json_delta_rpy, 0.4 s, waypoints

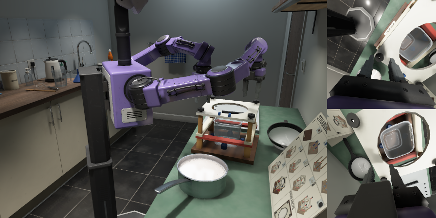R 582 -231 267, 0 0 -100, -57 82 0, 45. L 353 -189 257, 0 0 -100, 96 -29 0, 42. Base. Camera -156 -1123 578, 31 89 -32, 94 -33 -2

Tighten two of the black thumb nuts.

{"right": {"position": {"x": 69.1, "y": 39.6, "z": -10.9}, "rotation": {"roll": -0.1, "pitch": 0.2, "yaw": -8.6}}, "left": {"position": {"x": -7.3, "y": -3.5, "z": -1.4}, "rotation": {"roll": 0.1, "pitch": 0.0, "yaw": 16.1}}}
